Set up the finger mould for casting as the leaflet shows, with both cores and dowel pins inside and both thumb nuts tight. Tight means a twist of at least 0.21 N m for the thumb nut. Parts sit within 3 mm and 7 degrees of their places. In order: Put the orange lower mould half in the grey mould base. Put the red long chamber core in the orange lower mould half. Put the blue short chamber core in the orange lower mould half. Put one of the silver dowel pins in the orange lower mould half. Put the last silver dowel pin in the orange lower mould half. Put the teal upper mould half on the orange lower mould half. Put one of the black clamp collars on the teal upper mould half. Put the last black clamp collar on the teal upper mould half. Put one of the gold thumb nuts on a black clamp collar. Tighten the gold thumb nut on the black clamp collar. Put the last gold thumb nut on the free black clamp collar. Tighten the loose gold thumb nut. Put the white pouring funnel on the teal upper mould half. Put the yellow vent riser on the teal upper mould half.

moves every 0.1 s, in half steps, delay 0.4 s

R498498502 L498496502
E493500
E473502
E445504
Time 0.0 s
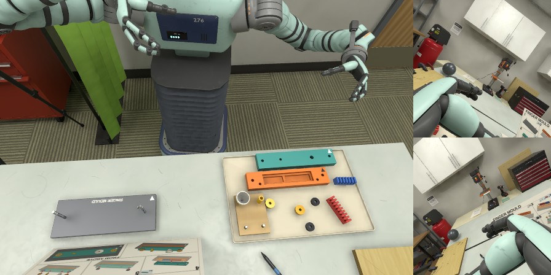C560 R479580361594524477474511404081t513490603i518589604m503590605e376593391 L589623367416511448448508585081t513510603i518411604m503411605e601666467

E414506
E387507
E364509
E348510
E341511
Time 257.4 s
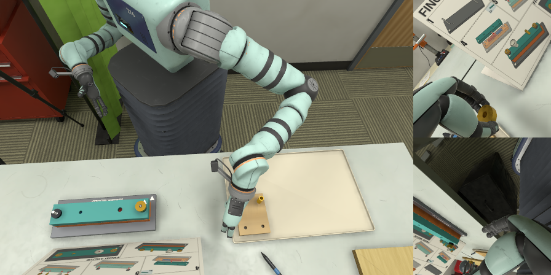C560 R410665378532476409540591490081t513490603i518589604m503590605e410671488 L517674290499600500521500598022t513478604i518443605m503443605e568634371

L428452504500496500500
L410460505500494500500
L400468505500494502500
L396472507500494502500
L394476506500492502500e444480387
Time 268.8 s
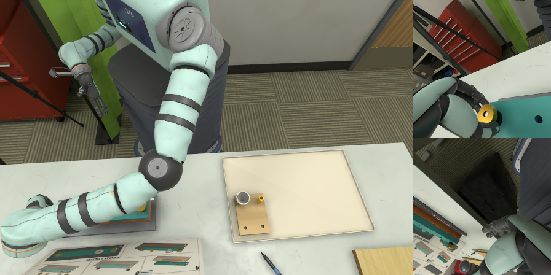C560 R410665378532475409540591490081t513490603i518589604m503590605e410671489 L398676295499600500570501428027t514481604i518440605m503442605e478622306

Lt499502500i500499500
hold
hold
Lt500501500
L500496502500472500500
L500496502500426498500
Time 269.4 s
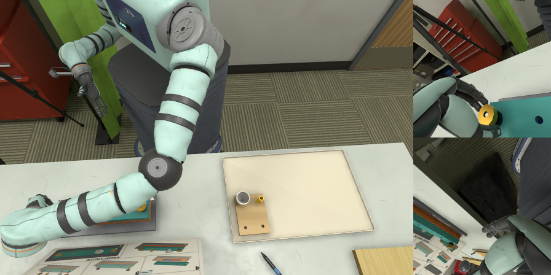C560 R410665378532475409540591490081t513490603i518589604m503590605e410671488 L398676295500600500570501428035t513484604i518436605m503437605e478622306

L504498500500400498500
L504498502500394500500
L502498504500396502500
L500496506500400502500e516502499
L498496504500400502500
L498496500498394502500
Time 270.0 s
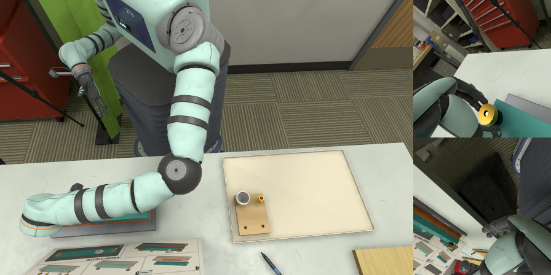C560 R410665378532475409540591490081t513490603i518589604m503590605e410671488 L398677295502600500599498487036t513485604i518436605m503437605e491619303

L498494500498390500500
L500494500498390500500
L500496500496390498500
L500496500498390498500
L500496502498408498500t500496500i500505500m501504500
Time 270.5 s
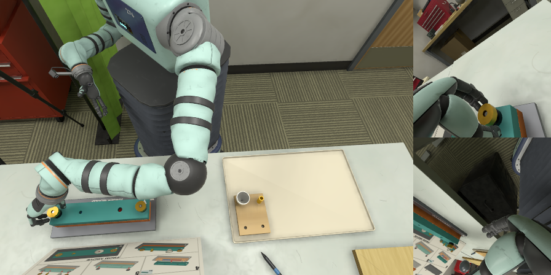C560 R410665378532475409540591490081t513490603i518589604m503590605e410671488 L398677295500600502565499576036t513485604i518436605m503437605e488623304

L500496504496450496500t500495500m500505500
Li500505500m500505500
Lt500496500i500504500m500504500
L502496500500500500500t500499500i500501500m501500500
Lt500494499i500504499m500501500
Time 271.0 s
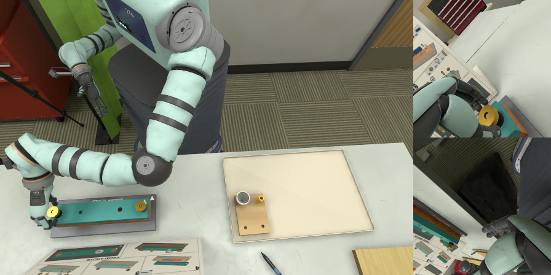C560 R409665378532475409540591490081t513490603i518589604m503590605e410671488 L398676295499600501487499599030t513483604i518440605m503440605e470628311

Lt500491498i499505498m500501499
Lt500493499i499504499
Lt500492498i500505499m500502499
Li500505499m500502500
L502496500500516500500t501490498i500506499
L502498500500560500500t501488497i499507498m500503499
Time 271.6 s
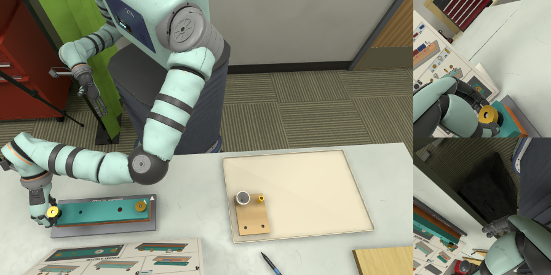C560 R409665378532475409540591490081t513490603i518589604m503590605e410671488 L398676295500600501487499599024t513480604i517443605m503443604e470628311

L504498500500596502500t501487497i500508498
L504498500500608502500t500486497m500503499e582476472
L504498500500610502500t499485496i500509498m500504499
L504496500500612502500
L504498502500610500500t499487497i499508498m500503499
L504498500502608500500t498490497i499507498
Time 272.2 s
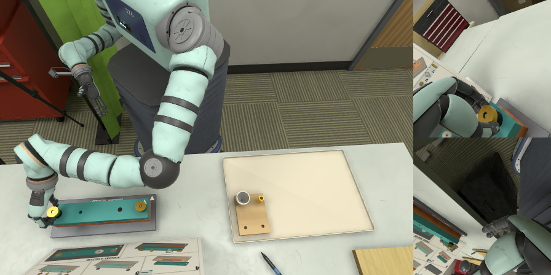C560 R409665378532475409540591490081t513490603i518589604m503590605e410671488 L398676295500600501536499593022t514479604i518444605m503444604e483626306

L504498498502606502500t498492498i499506498m501503499
L502498498500604504500t499494499i500506499
L502498498500604502500
L500496498502608502500t498492498i500507498
L500496500502600502500
